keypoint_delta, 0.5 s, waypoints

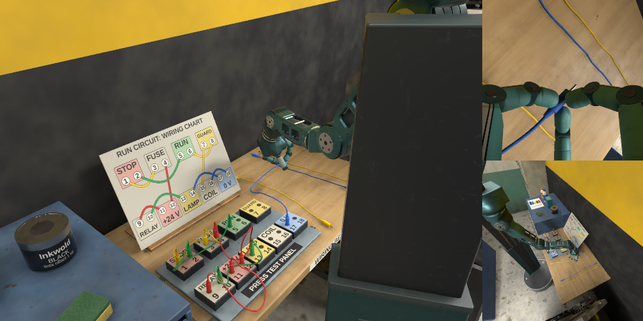R 129 668 1173, 40 86 31, 87 -25 -42, 11, tips 0 -14 136, 11 6 136, -12 7 136. Base. Camera 757, -2 48 87, 100 4 0

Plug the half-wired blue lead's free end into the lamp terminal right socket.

R495500494508497497489503506t500504498i498498499m504496497 B504500495
